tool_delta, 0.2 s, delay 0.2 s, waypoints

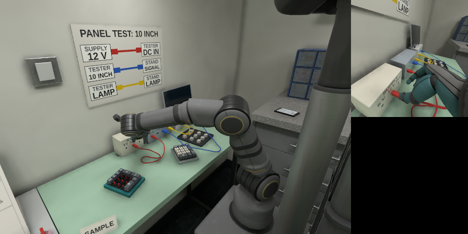R -170 393 697, -45 80 40, 67 0 75, 15, tips 13 20 105, 13 58 106, 5 36 62. Base. Camera 481, -1 39 92, 100 2 0

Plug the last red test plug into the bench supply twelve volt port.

R506499390500499500517t500488500i500512500m500500500 B500501500
